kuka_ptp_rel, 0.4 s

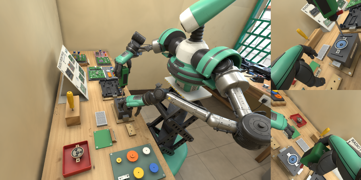R joints 62 37 -47 130 49 -98 50, 424 -51 260, 0 4 -100, 94 33 1, 35, tips 19 19 124, 24 71 125, 5 69 125, -10 43 56, -22 42 51. L joints 49 68 -62 133 41 -46 37, 427 113 132, 16 -13 -98, -80 57 -20, 69, tips 15 -5 125, 24 -89 126, 7 -89 125, -10 -40 67, -21 -39 59. Torso joints 267. Base. Camera 634 612 630, -34 -76 -55, -93 34 12

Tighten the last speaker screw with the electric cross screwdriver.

R: PTP_REL {A1 -0.40, A2 0.77, A3 -0.39, A4 1.08, A5 -1.29, A6 0.45, A7 0.04}
R: GRIP(20.3)
R: SET_thumb({thumb_x 1.4, thumb_y 0.9, thumb_z 0.0})
L: PTP_REL {A1 0.00, A2 -0.02, A3 0.00, A4 0.03, A5 -0.04, A6 -0.05, A7 0.03}
L: GRIP(69.3)
